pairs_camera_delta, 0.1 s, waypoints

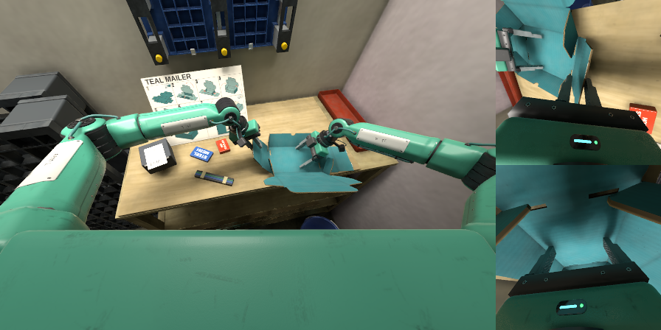R 244 -39 771, -50 47 72, 2 84 -54, 96. L 34 -77 695, 48 46 75, -88 27 40, 25. Base. Head 0 57. Camera 658, 0 -54 -84

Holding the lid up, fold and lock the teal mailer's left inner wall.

R: position x=-1 y=+7 z=+8 rotation rx=+0.6 ry=+0.1 rz=-0.1 | L: position x=-20 y=-12 z=-23 rotation rx=-0.1 ry=-0.1 rz=+0.0 | base forward=+0 left=+0 turn_left=+0.0
